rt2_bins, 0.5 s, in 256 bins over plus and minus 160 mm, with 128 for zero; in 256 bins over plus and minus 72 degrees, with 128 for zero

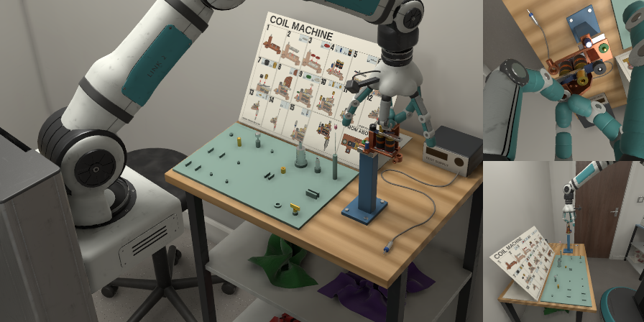R 676 -167 255, 0 0 -100, 96 27 0, 9, tips 0 -13 132, 89 -29 145, 7 10 133, -7 10 133, -90 -29 145. Base. Camera -444 -944 1162, 54 60 -59, 71 -70 -6

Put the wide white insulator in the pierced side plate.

0 128 128 125 128 128 128 255 128 128 128 128 128 128 128 128 128 128 128 128 128 128 128 128 128 128
